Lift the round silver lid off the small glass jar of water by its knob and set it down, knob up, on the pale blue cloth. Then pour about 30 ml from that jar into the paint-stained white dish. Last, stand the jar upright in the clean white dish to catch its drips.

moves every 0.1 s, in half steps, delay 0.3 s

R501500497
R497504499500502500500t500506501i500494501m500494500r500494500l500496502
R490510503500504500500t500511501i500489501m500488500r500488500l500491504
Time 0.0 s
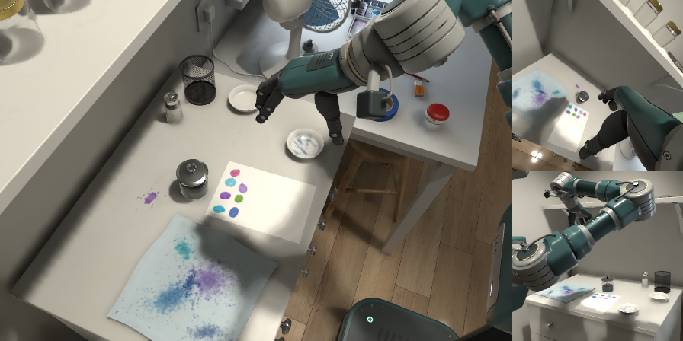C556 R520617347500600500407500538096t515488623i521606624m504606625r487607622l472604602e584587408

R475524508500508500500t500511501i500488501m500488500r500488500
R459538516500514500500t500512500i500488500m500488500r500488500
R446552522500520500500t500506501i500497500m500499500r500494500l501495502
R438560528501522502500t501522500i500490500m500495500r500495500l501494503
R433566531501524502500t500503500i500498500
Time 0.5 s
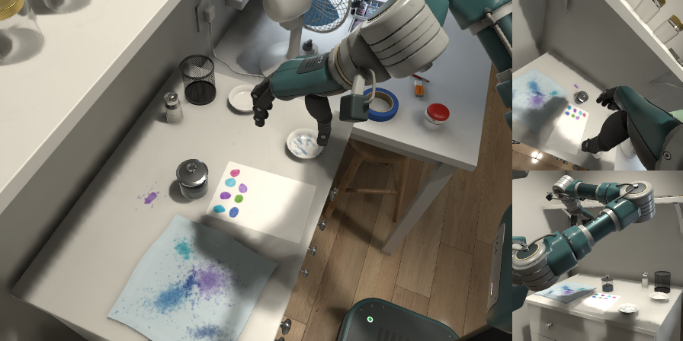C556 R516621348500600500409500542080t515499624i521593626m504594625r488595622l472596606e583589408

R431568532500524500500t500513499i500493500m500495500
R432568529500524500500t499492499i500502500m500498500
R432568529501524502500
R434566528503524501500t500492500
R436566529501522502500
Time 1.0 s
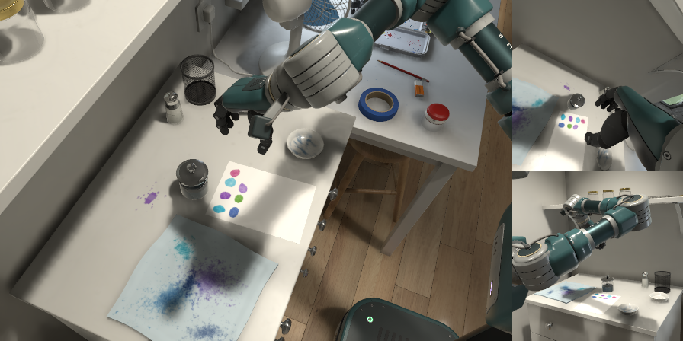C556 R498638357501600500420501560057t515514625i521584626m504588625r488588622l473590609e574596405

R442566527501520502500
R446566527501518502500
R452564520501514502500
R459564516501510502500
R470552512
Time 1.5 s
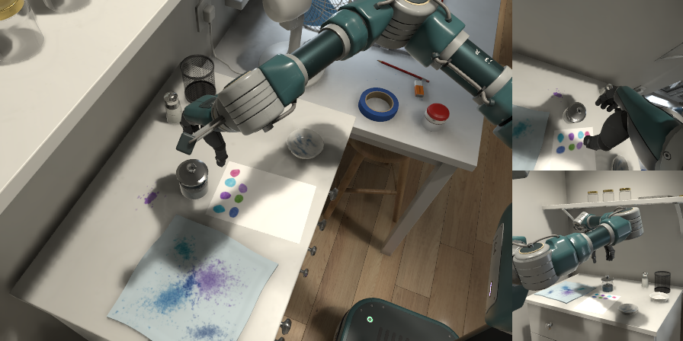C556 R479658365500600500435500576066t515507625i521587626m504587625r488588622l473590609e562607398

R482536509500502500500
R493518504
R498508496
hold
hold
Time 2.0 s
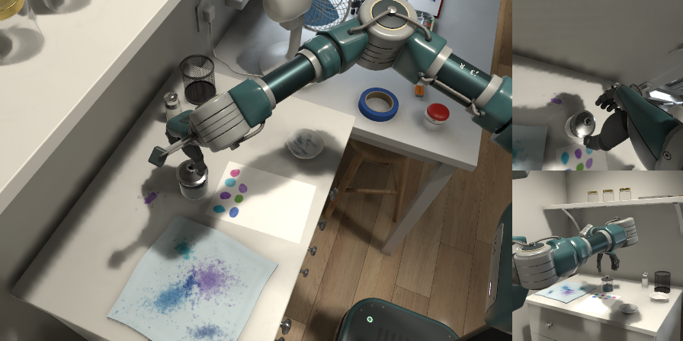C556 R471670369501600500439501579066t515507625i521587626m504587625r488588622l473590609e558614395

hold
hold
hold
R503496496
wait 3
R500506496t500503500i500498500m500497500r500497500l500498500
R500516496t500509500i500493500m500491500r500491500l500492500
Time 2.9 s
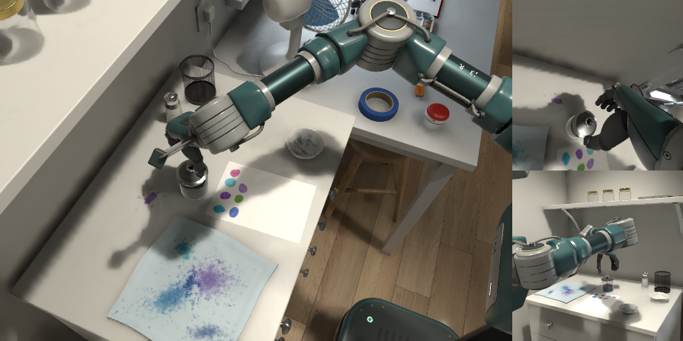C556 R471670368500600500439500579066t515507625i521587626m504587625r488588622l473590609e557614395

R502526495t500511500i500489500m500488500r500488500l500489500
R502530495t500511500i500489500m500488500r500488500l499489500
R501528497t500510500i500488500m500488500r500488500l500489500
R501520497t500510500i500487500m500488500r500488500l500489500
Rt500510500i500486500m500488500r500488500l500489500
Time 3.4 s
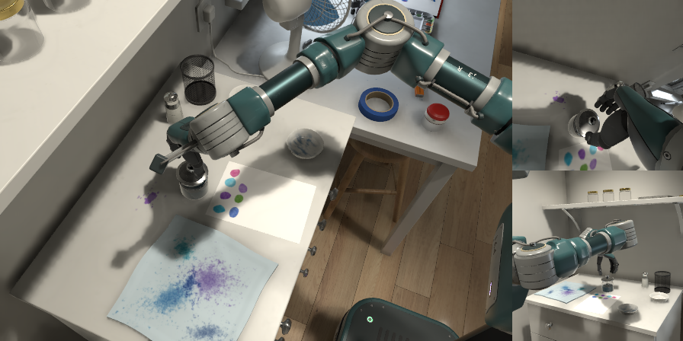C556 R471674368500600500439500579048t515515625i521578626m504578625r488578622l473580609e557616394

R503502496t500511500m500489500r500489500l500489500
Rt500510500i500493500m500499500r500494500l500495500
Rt500501499i500498499m500500499r500495500l500494500
R501498497t500507497i500495498m500498498
Rt501513494i499492496m500494497
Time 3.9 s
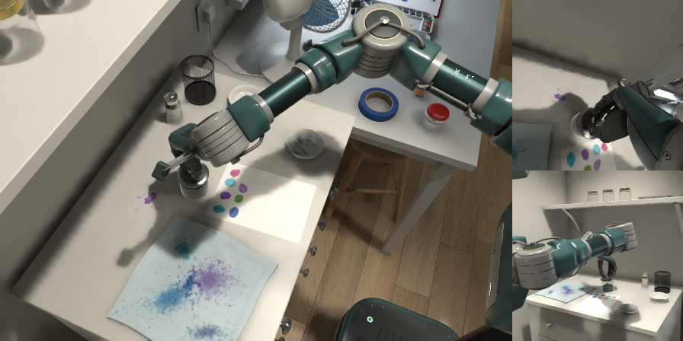C556 R471678368500600500439500579016t515530625i521560626m504561626r488560622l472563609e557618394

Rt501510496i500495498m500495498
Rt501510497i500495498m500493498r500497500l500497500
R501496497t500509498i500495499
R501488497m501493498
R502476495
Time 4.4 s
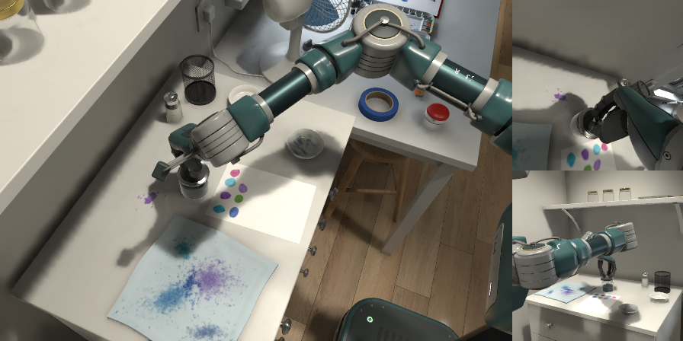C556 R471678368500600500439500579011t516533623i521557624m504562625r488557622l472558609e557618394

R503466479500496500500
R504464458500490500500
R506482430501482502500
R508504409500474500500
R510516399500472500500
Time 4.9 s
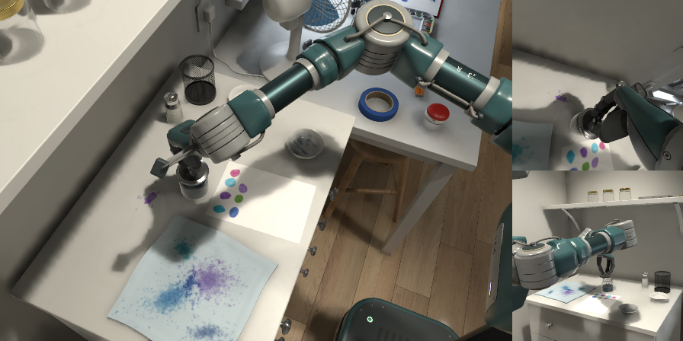C556 R472672364500600500436500577011t516533624i521556625m504561625r488554622l472556609e556615393

R510516399500472500500
R511516396500472500500
R511516396500472500500
R510518399500472500500
R511522405500474500500
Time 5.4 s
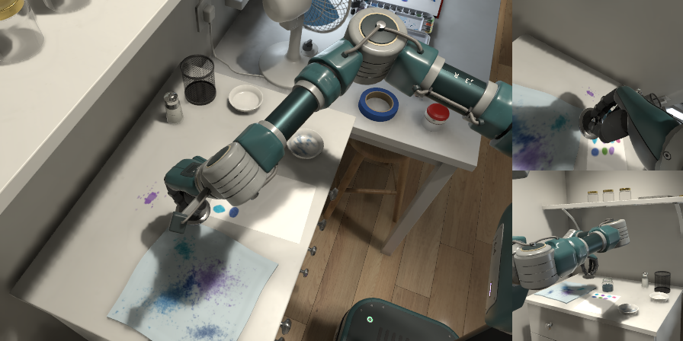C556 R474674341500600500421500561011t516533624i521556625m504561625r488554622l472556609e553615388

R509536420498478501500
R507548438498484501500
R505552464500490500500
R503548483
R502534495
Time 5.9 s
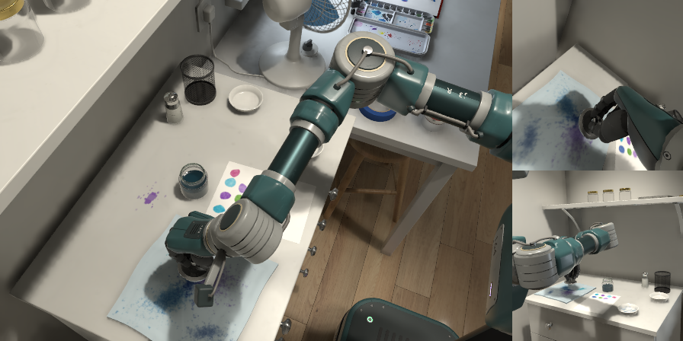C556 R477682317500600500409500541011t516533624i521556625m504561625r488554622l472556609e547618377

R503520496t499511497m500492497
R502508499
hold
hold
hold
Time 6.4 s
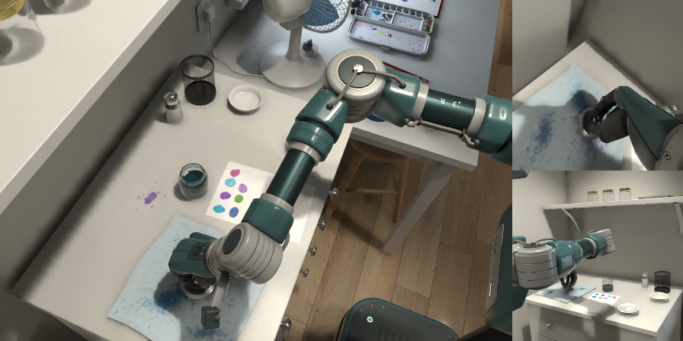C556 R477691314500600500408500538011t515533624i521556625m504561626r488554622l472556609e545624374

Rt500509497i499497499m501494497
R502496499t500503499i500499500m500498499
Rt500499500i500501500m500501500r500501500l500501500
R501494497t500499500i500501500m500501500r500502500l500502500
R501494497t500498500i500502500m500502500r500503500l500503500
R501492497t500498500i500503500m500502500r500503500l500503500
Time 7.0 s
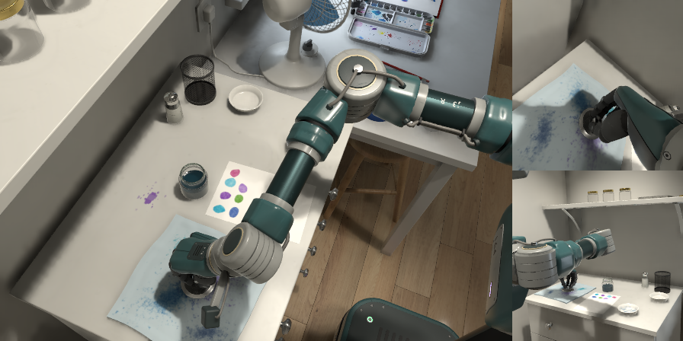C556 R477691314500600500408500538012t515532624i521557625m503562626r488554622l472556609e545624374

R502484499t500494500i500508500m500505500r500507500l500507500
R503472501t500489500i500513500m500510499r500515500l500513500
R501452506498500501500t500485500i500517500m500514499r500519500l500519500
R499438521496502502500t500483501i500519501m501517500r500521500l499520500
R498444550492508506500t500482500i500519500m501517500r500515500l501518499
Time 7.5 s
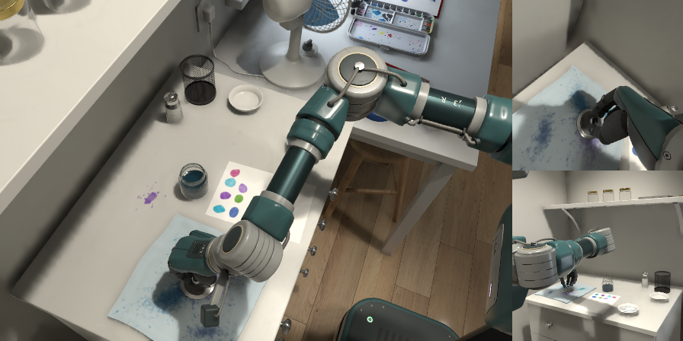C556 R477689314500600500408500538022t515527624i521563625m503566626r488560622l472562610e545623374

R494458579487512509500t500482500i500518500m500517500r500520500l501516498
R493472597483514511500t500484500i500516500m500515500r500517499l501513496
R494478604483516511500t500490500m500510500r500513499
R494482606482516509500l500506498
R495482603482516509500l500504499
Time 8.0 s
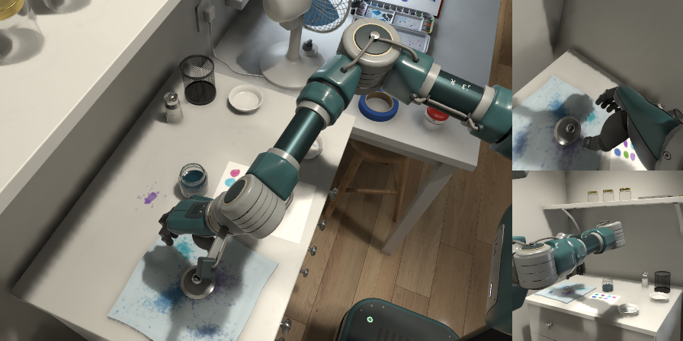C556 R476676327495600492410499544076t515501625i521592625m504592625r487591622l472591608e550617384

R494484601483516511500
R493490597483514511500
R494508586488512508500
R495526567492508506500
R498530541
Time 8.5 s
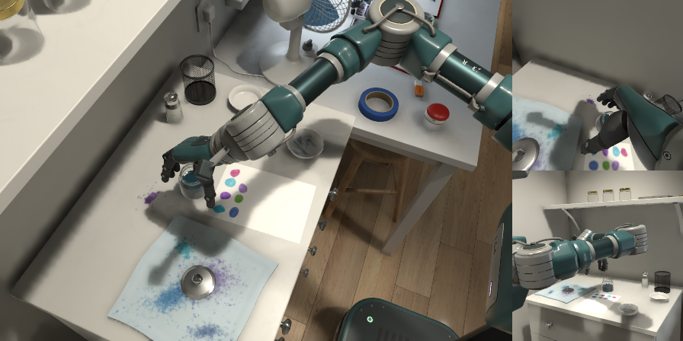C556 R473671354484596477418500557090t515494625i521599626m504599625r487599621l473598605e565619404

R500524522
R499512507
hold
hold
hold
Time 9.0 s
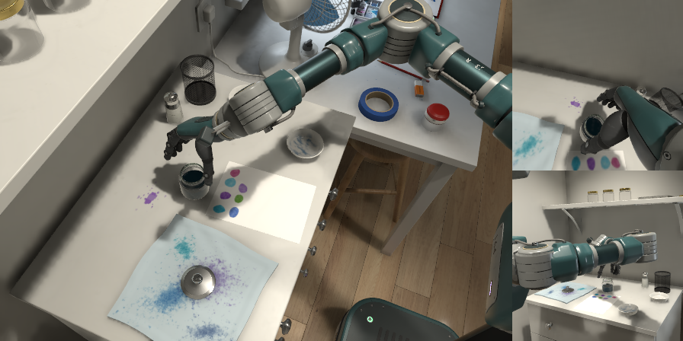C556 R471676368479594473420500560090t515494625i521599626m504599625r487600621l473598606e572624411

R501512497t500505500i500495500m500494500r500494500l500495502
R499526498t500511500i500490500m500489500r500488500l500490504
R499542498t500511500i500489500m500488500r500487500l500488503
R501548497t500510500i500490500m500488500r500487500l500488501
R503544496t500510500i500489500m500488500r500488500l500490500
R501530497t500510500i500490500m500489500r500495500l499498499
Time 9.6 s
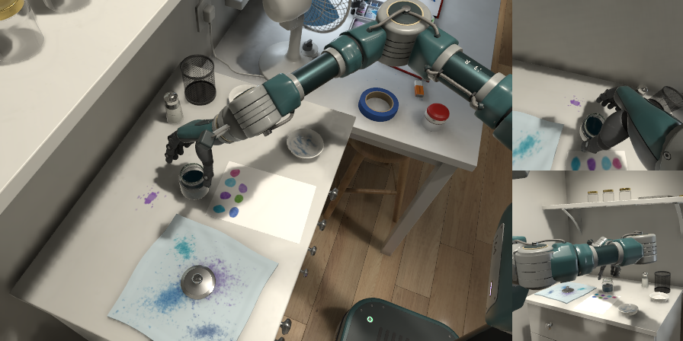C556 R471680368479594473420500560080t515499625i521594626m504593625r487594621l473591608e572626411

R501516497t500504500i500495500m500501500r500495500l499498500
Rt500507499i500500499m500498499r500499500l500501500
Rt500517498i500496499m500495498
Rt500524496i499491498m500491498r500497500
hold
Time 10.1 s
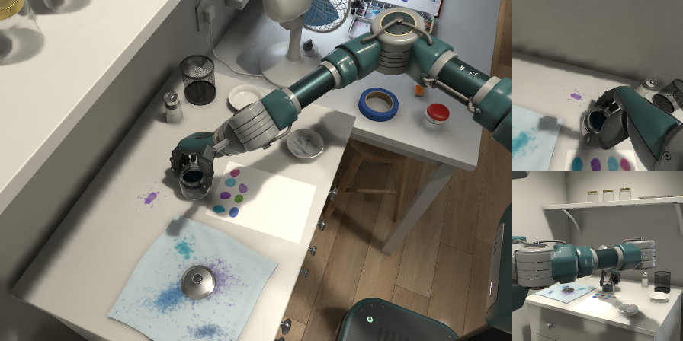C556 R470689368479594473420500560056t516510625i521579626m504582626r487579621l472580609e571631410

R501500497t499526495i499487498m500486498l500496500
R501498497r501496499l500495500
R501486497
R504470498m501487498
R509448500500498500500
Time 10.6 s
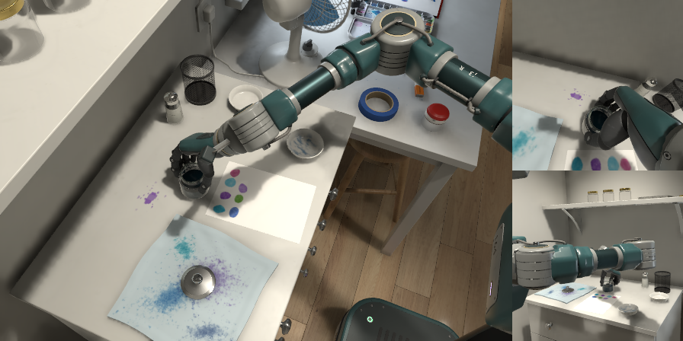C556 R470689368479594473420500560053t517513624i521578625m504582625r487578622l473579609e571631410

R521438505502494499500
R547450519504488496500
R577470533505480493500
R595486542504474491500
R601494541504472491500t498526495e597486546
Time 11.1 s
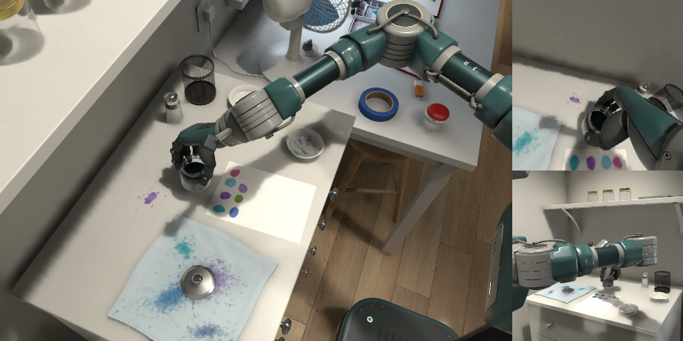C556 R472680369480594473419500559052t516512624i521577625m504581625r488578621l473575609e574627412

R601498541506472490500
R600498540508472489500
R599498542506472490500
R599498542506472490500
R596500540510476488500
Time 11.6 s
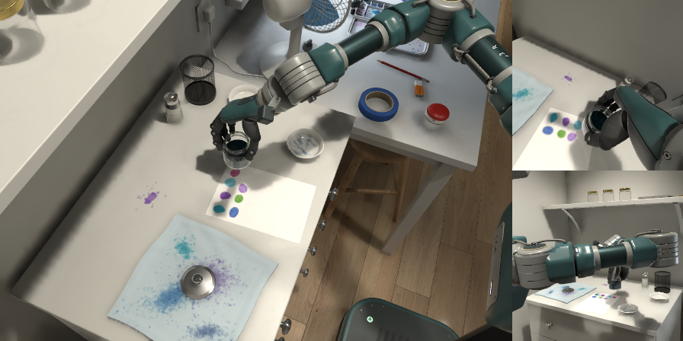C556 R497677381493597475408503540053t515512624i521577625m504581626r488578621l473575609e596622424

R589502536514480484500
R579506532519486479500
R569508526522490478500
R557510521526494476500
R546510517529496477500
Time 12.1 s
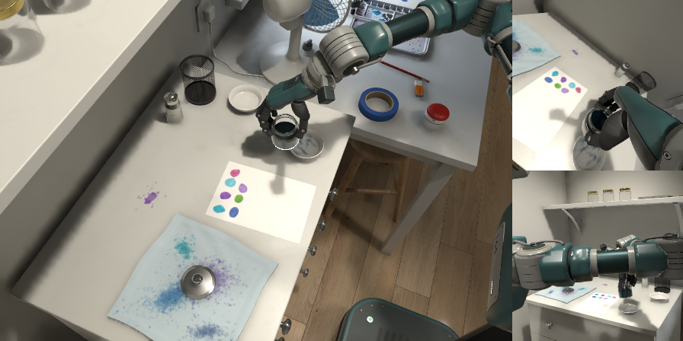C556 R525677394509599486402512518053t515512624i521577625m504581626r487578621l473575609e622622429

R529508510529498477500e475486499
R515504504527500478500e459484498
R504502498522500482500e455482495
R500502496516500488500
R501496497508500494500
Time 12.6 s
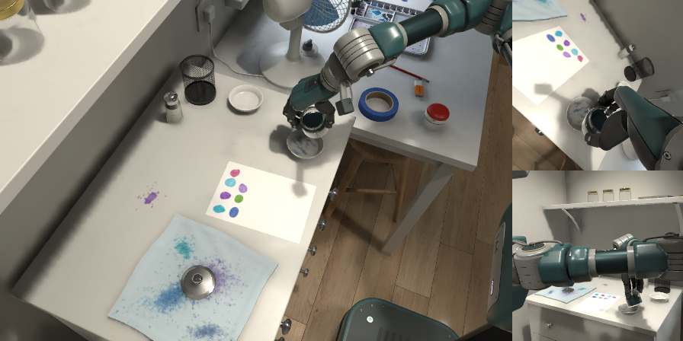C556 R538680401529595510406527519053t515512624i521577625m504581626r487578621l473575609e620620429

R501496497
R501498497502500499500
Ri500489499
hold
hold
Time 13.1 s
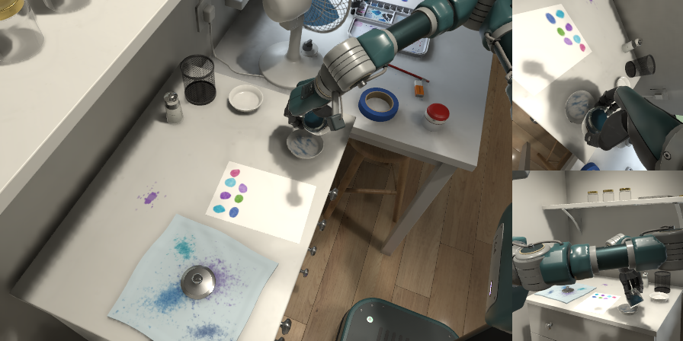C556 R538680401536591519408532522053t515512624i521577625m504581626r487578621l473575609e615618428

hold
hold
hold
R501498497
hold
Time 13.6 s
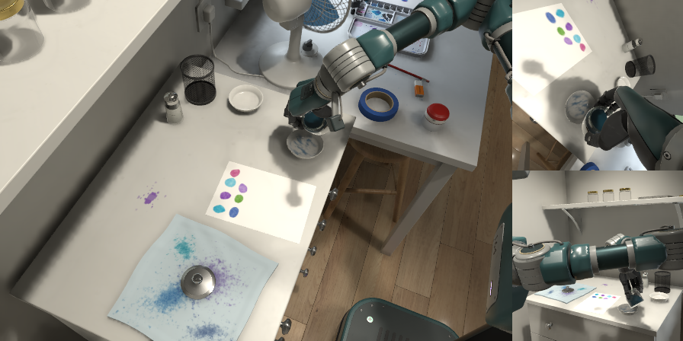C556 R538680401536591520408532522053t515512624i521577625m504581626r488578621l473575609e615618428

hold
R498500492506500495500
R494502487513500489500
R491502487520500486500
R496504491522500482500
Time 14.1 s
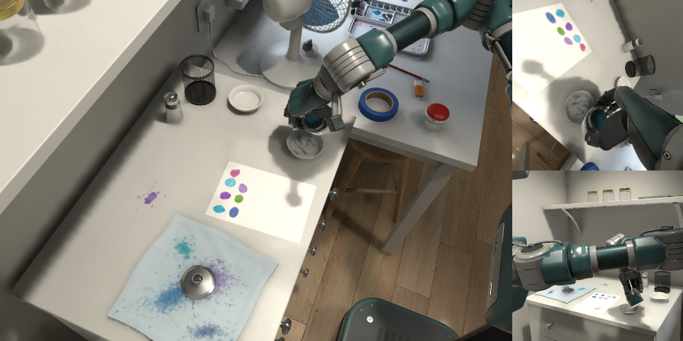C556 R538680401536591520408532522053t515512624i521577625m504581626r488578621l473575609e615618428

R499504494524500481500
R503506496524500481500
R500506496524500481500
R499508494526500480500
R499508494526500480500
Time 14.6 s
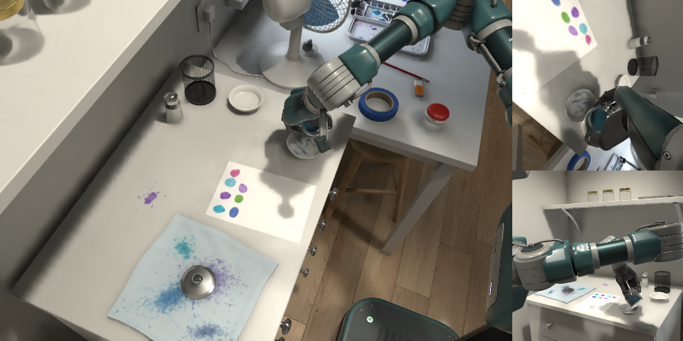C556 R537681400548581534413540528053t515512624i521577625m504581626r488578621l473575609e601616425

R499510494524498481500
R497508495518498487500
R500504496511500490500
R501500497
R500500496502500499500
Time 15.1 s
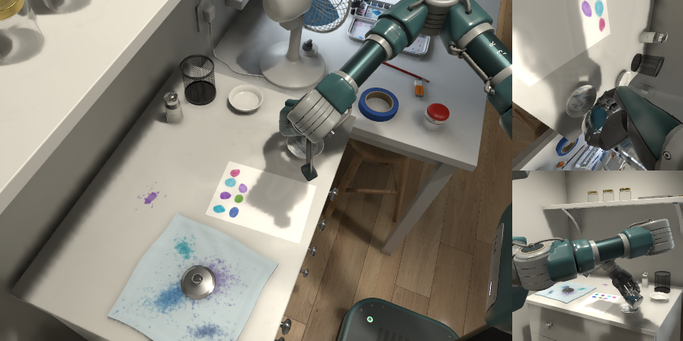C556 R537683400560561551420547538053t515512624i521577625m504581626r488578621l473575609e586615419

R499498494
R499498494
R497498495
R496498493
R496498493
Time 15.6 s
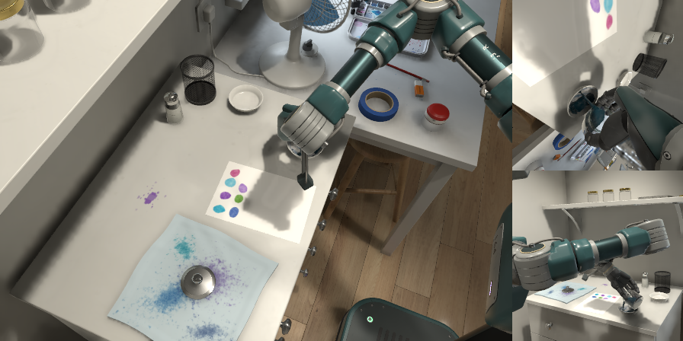C556 R537683399563556554422548541053t515512624i521577625m504581626r488578621l473575609e582615417

R498498492
R498498492
hold
R498496496497500504500
R501492497490500507500
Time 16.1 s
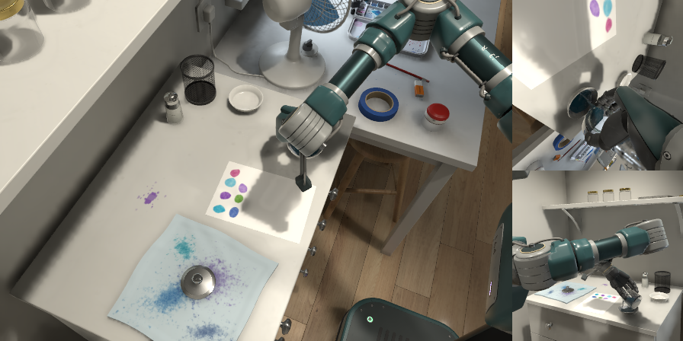C556 R536683398563556554422548541053t515512624i521577625m504581626r488578621l473575609e581615416

R504488500482500513500
R505488502478500518500
R504488503475500521500
R504488503471500523500
R505488502471502523500
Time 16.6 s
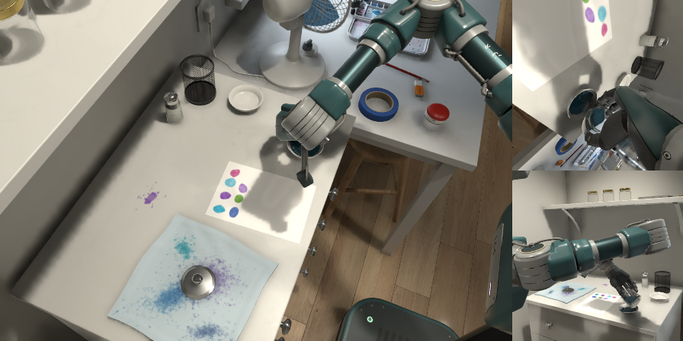C556 R536682398560563550420547537053t515512624i521577625m504581626r488578621l473575609e585615418

R506488504471502523500
R506490504471500523500
R507492505471500523500
R506494504471500523500
R506494504471500523500
